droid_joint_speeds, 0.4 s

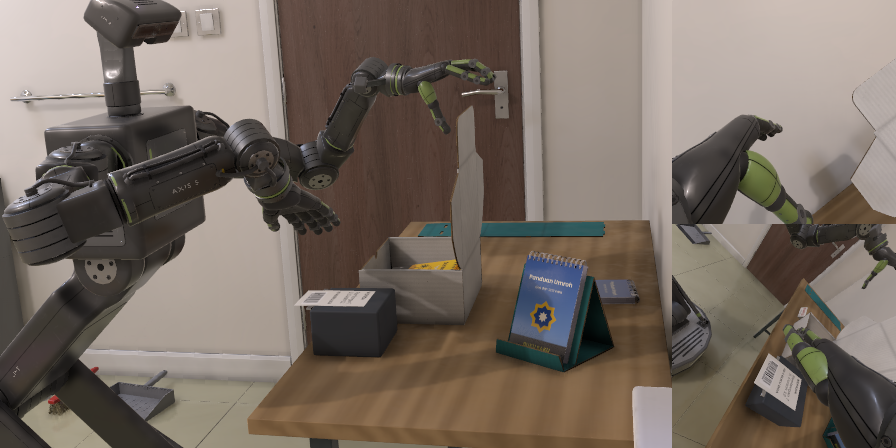R joints 84 70 -71 106 119 -76 -56, 416 -252 153, 12 2 -99, 0 100 2, 30, tips 56 104 75, 27 143 97, 4 154 102, -18 145 97, -40 123 85. L joints 57 46 -23 107 43 -56 22, 616 248 321, 71 -18 -68, -66 18 -73, 96, tips 16 17 120, 21 -110 123, 4 -112 122, -12 -113 119, -28 -110 98. Torso joints 323. Base. Camera 893 -1574 539, -28 93 -23, 96 27 -7

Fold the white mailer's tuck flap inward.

[0.15, -0.17, 0.10, 0.10, -0.25, 0.42, 0.81, 0.69, 0.000, 0.000, 0.000, 0.000, 0.000, 0.000, 0.000, 0.000, 0.000, 0.000, 0.000, 0.000, 0.000, 0.000, 0.000, -0.10, -0.29, -0.16, -0.38, -0.28, 0.35, -0.10, 0.00, 0.000, 0.000, 0.000, 0.000, 0.000, 0.000, 0.000, 0.000, 0.000, 0.000, 0.000, 0.000, 0.000, 0.000, 0.000, 0.000, 0.000, 0.000, 0.000]
